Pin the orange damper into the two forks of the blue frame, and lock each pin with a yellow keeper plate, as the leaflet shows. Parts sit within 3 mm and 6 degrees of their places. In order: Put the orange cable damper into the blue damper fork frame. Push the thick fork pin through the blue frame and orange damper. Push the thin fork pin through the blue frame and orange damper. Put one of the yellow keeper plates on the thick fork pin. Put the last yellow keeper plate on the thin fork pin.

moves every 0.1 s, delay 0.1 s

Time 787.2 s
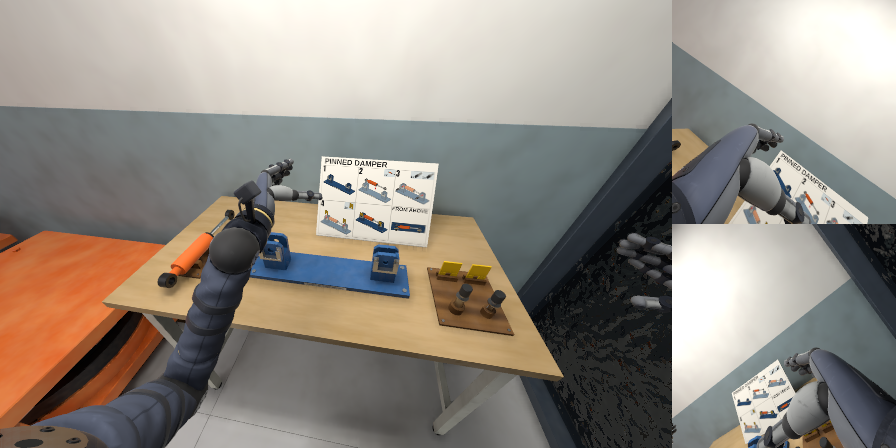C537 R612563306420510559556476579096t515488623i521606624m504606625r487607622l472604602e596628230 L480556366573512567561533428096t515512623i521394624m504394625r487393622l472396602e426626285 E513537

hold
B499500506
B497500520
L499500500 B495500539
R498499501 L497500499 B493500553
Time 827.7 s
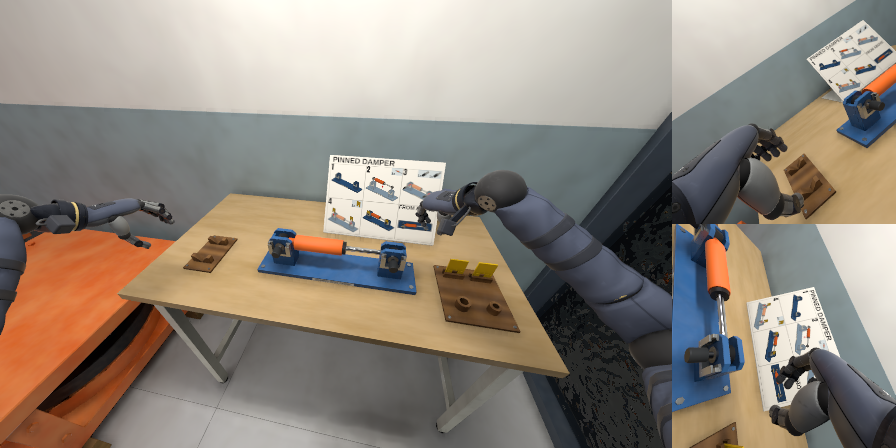C537 R567592369519595523451489586030t515524624i524569625m507569625r490540566l479539560e618581281 L383591362525593526464534413062t515491624i521414625m504415625r487414621l473412609e375591262 E501537

R530513500494520517500t500504500m500495500
R530515499494520517500t500504500i500495500m500495500
R531515499493520516500t500504500
R531516499493520516500t500499500i500499500m500499500
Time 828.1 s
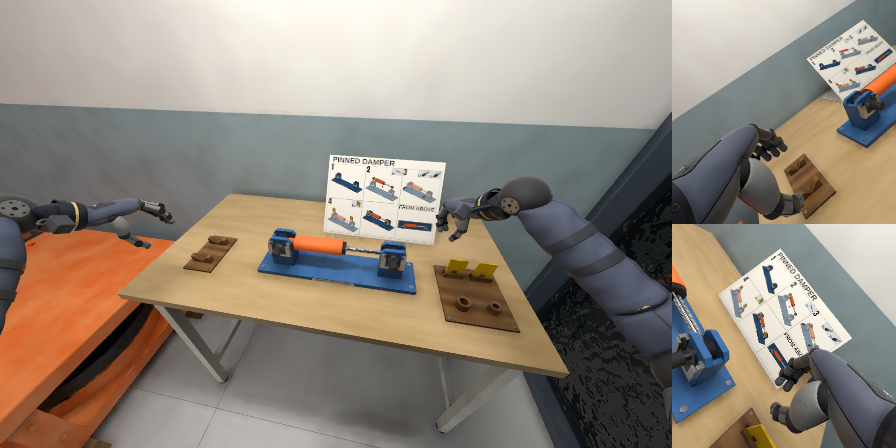C537 R579598368499599510482490598020t515529624i524564625m507563626r490540566l479539560e621583275 L383591362525593526464534413062t515491624i521414625m504415625r487414621l473412609e375591262 E501537

R531517499494520516500t501506498i499497499m500496498r500500499l500500499
R527522499495517514500t501500500i500499500m500499500r499500500l501500500
R522528499495514511500t501506499i500497499m500497499r500500499l500500499e506505486
R513528499497509507500t501510498i499495499m499496499r500500497l500500497
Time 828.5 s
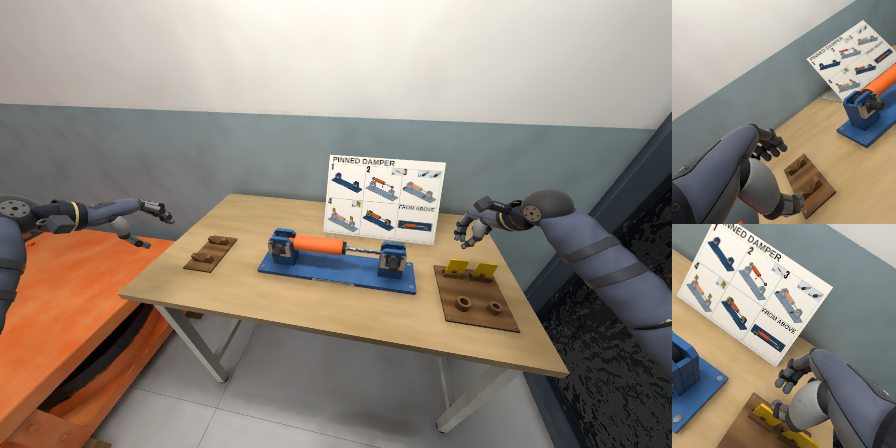C537 R590606368479598505511498599014t516532623i523561625m507560625r490540565l479539559e624585269 L383591363525593526464534413062t515491624i521414625m504415625r487414621l473412609e375591262 E501537

R505523500t499499501i500501501m500501501r500500501l500500501
R501514500t499497501i500502501m500503501l500500501
Rt499494502r500500502
R500501499
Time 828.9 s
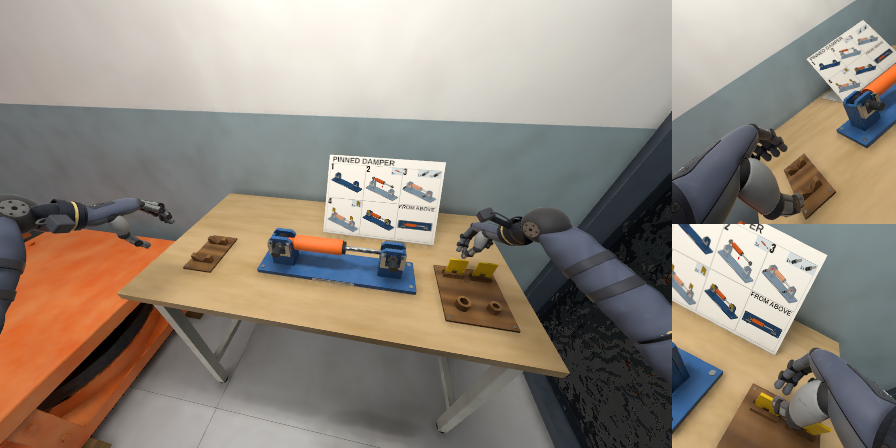C537 R592615368475597504516500599013t515533624i523561625m506561625r490540566l479539559e625587267 L383591362525593525464534413062t515491624i521414625m504415625r487414621l473412609e375591262 E501537

R500500499500500500500
hold
hold
R499508500
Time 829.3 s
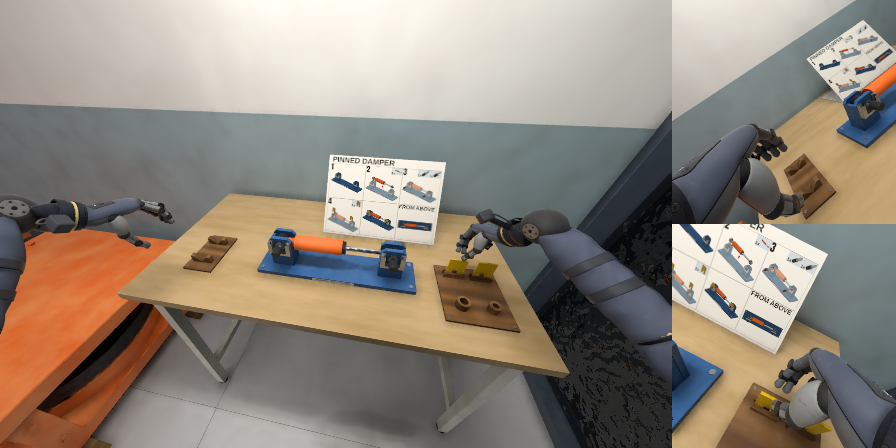C537 R592615368475597504516500599015t515532625i523561625m506562625r490540566l478539559e625587267 L383591362525593526464534413062t515491624i521414625m504415625r487414621l473412609e375591262 E501537

R499516500500500501500
R499520500
R500517500
R500510500
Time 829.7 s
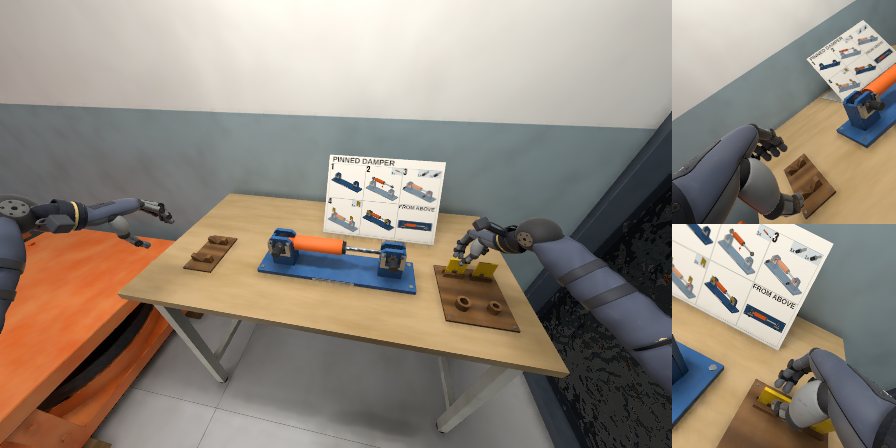C537 R592622368474596504516500599015t515532625i523561625m506562625r490540566l478539559e624589265 L383591362525593525464534413062t515491624i521414625m504415625r487414621l473412609e375591262 E501537

hold
hold
R500500500t500505500i500496500m500496500
Rt500506500i500495500m500495500
Rt500506500i500495500m500495500
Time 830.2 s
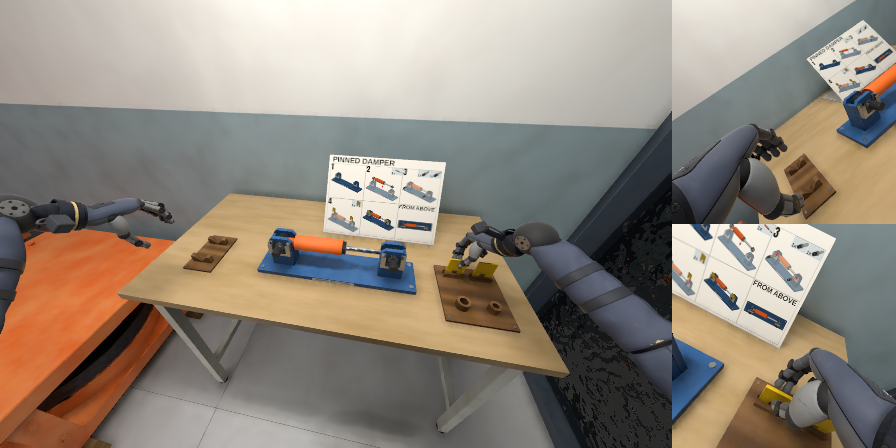C537 R592623368474596504516500599011t515534625i523560626m506560625r490540566l478539559e624590265 L383591362525593526464534413062t515491624i521414625m504415625r487414621l473412609e375591262 E501537

Rt500505500i500494500m500495500
Rt500505500i500495500m500495500
Rt500501500i500497500m500495500
Rt500506498i499497499m500498499
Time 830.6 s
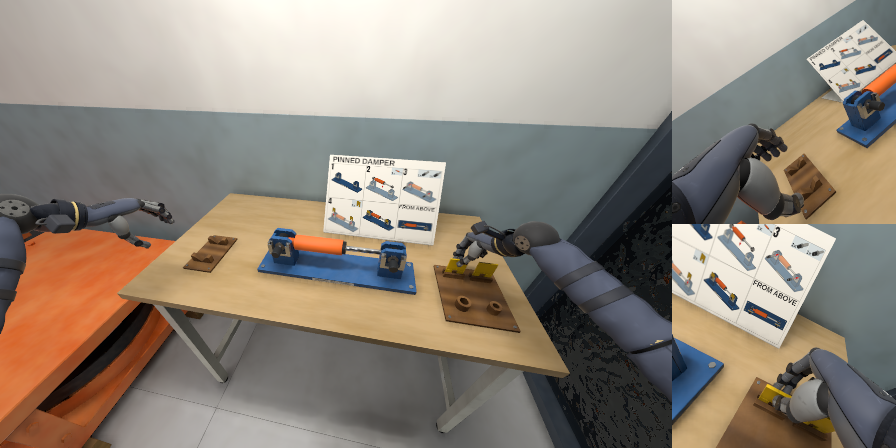C537 R592623368474596504516500599002t515537625i524555626m506555626r490540566l478539559e624590265 L383591362525593526464534413062t515491624i521414625m504415625r487414621l473412609e375591262 E501537

Rt501514495i499494497m499496497r500500498l501500498
Rt502521491i498491496m499493495r500500497
Rt503522491i498490496m499491495l501501497
R500498500i497489496r500500497
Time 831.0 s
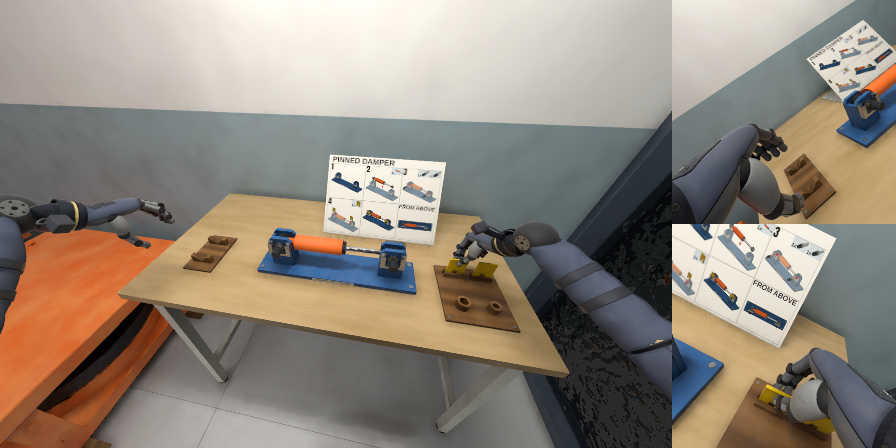C537 R592623368474597504516500599000t515539624i524554626m506555625r490540564l479539558e624590265 L383591362525593525464534413062t515491624i521414625m504415625r487414621l473412609e375591262 E501537

R500490500t502520492r500500497l501500497
R499479499l500500498
R497467498r500500497l500500498
R491459496t503520492l500500498
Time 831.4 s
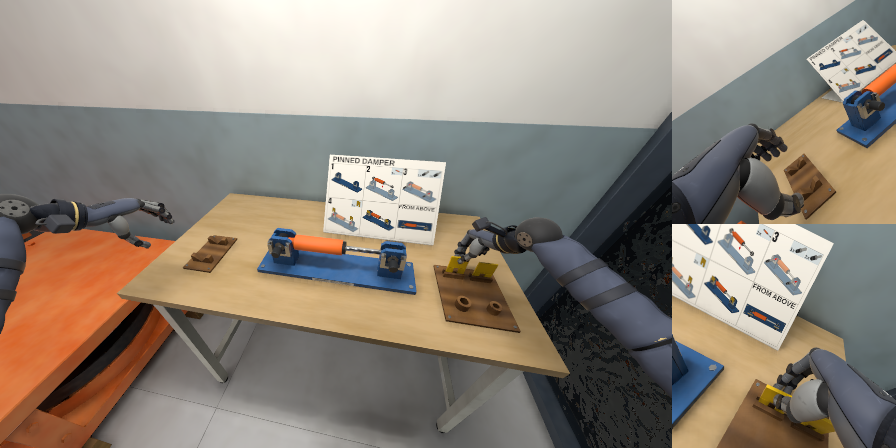C537 R592617367474597504516500599000t515540624i523554626m506554625r490540561l479540555e624587266 L383591362525593525464534413062t515491624i521414625m504415625r487414621l473412609e375591262 E501537

R479459491501500499500
R467464486502500499500r500501498l500501498
R459468483502500500500
R457470483502500500500
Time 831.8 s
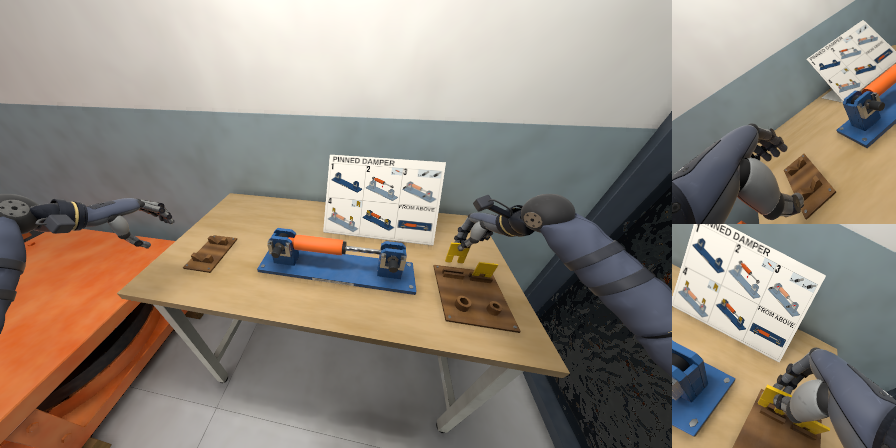C537 R581601363475597506516498599000t515540624i523554626m506554625r490540558l479540553e624584270 L383591362525593525464534413062t515491624i521414625m504415625r487414621l473412609e375591262 E501537

R455472484r499501499l500501499
R453474486501501500500
R450480491501501500500
R447487497501500500500r500501499e474499533
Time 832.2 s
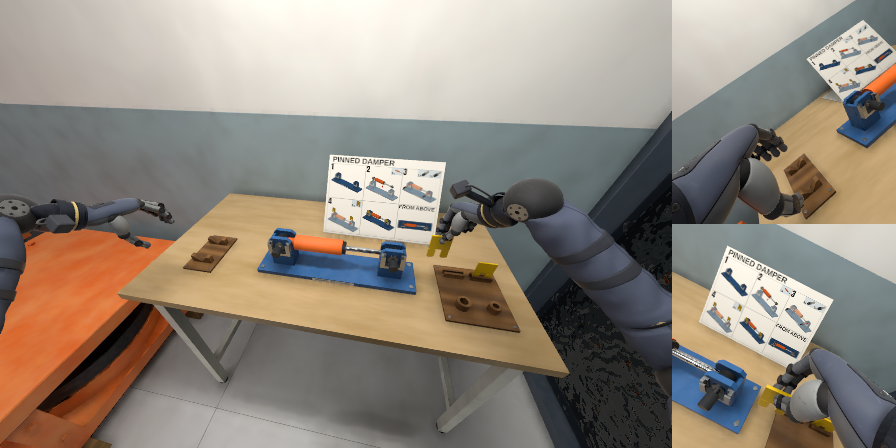C537 R562589357475596509518495598000t515540624i523554626m506554625r490541557l478541551e617584280 L383591362525593525464534413062t515491624i521414625m504415625r487414621l473412609e375591262 E501537

R446493504
R446497508
R446500510
R446500510
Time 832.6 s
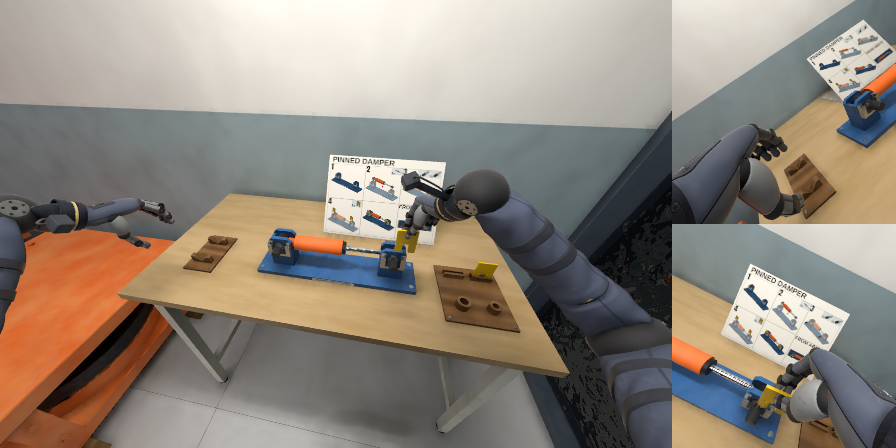C537 R538587359475596509517495598000t515540624i523554626m506554625r490542556l478541551e602585294 L383591362525593525464533413062t515491624i521414625m504415625r487414621l473412609e375591262 E501537

R446500509
R446500509
R446500509e458493521
R446500509
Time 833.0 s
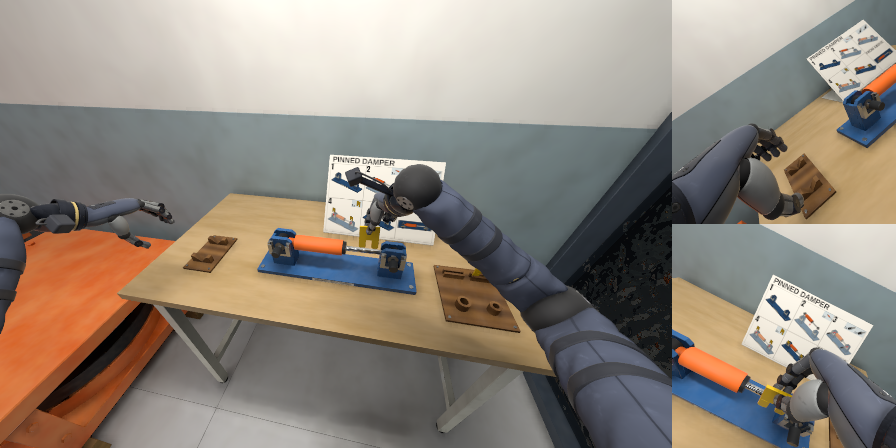C537 R515587363475597509517495598000t515540624i523554626m506554625r490542556l478541551e583583305 L383591362525593525464533413062t515491624i521414625m504415625r487414621l473412609e375591262 E501537

R446500509
R446500509e460482515
R446499510e461478513
R447499510e456483509
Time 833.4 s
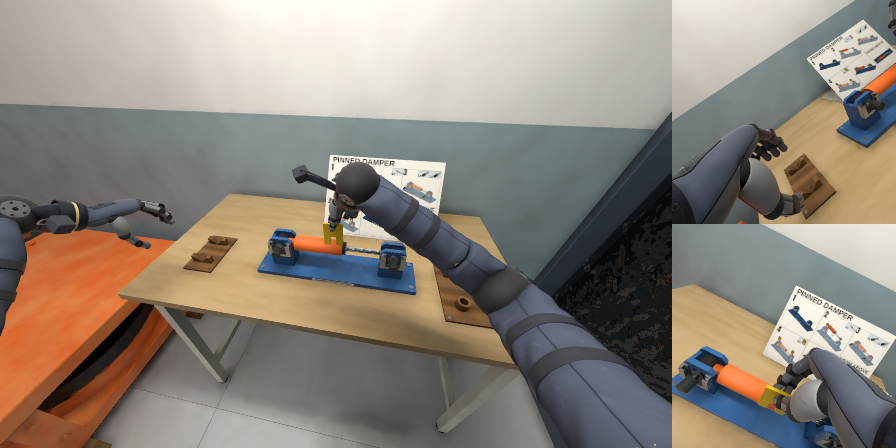C537 R492588367476597509517495598000t515540624i523554626m506554625r490542556l478541551e565576311 L383591362525593525464534413062t515491624i521414625m504415625r487414621l473412609e375591262 E501537

R447500509e453486505
R447500509e457478503
R449502509e459469502
R455503509e463466500
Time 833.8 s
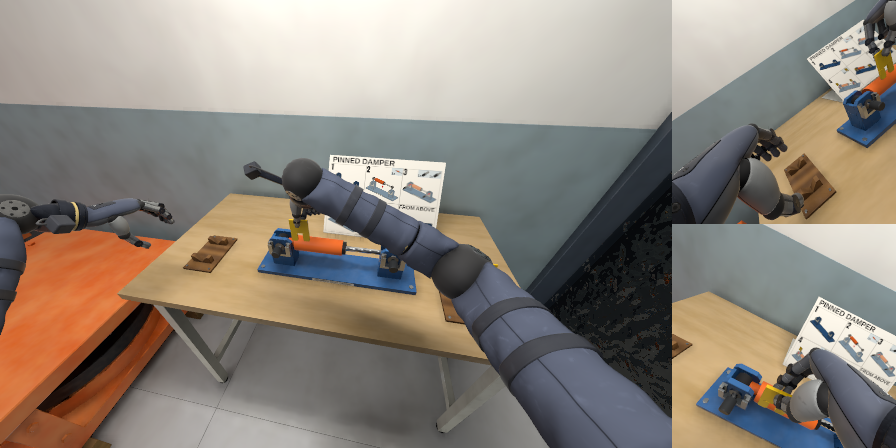C537 R469588371476597509517495598000t515540624i523554626m506554625r490542556l478541551e546567313 L383591362525593526464534413062t515491624i521414625m504415625r487414621l473412609e375591262 E501537

R469507508e474476498
R483511507e485487498
R494508504
hold
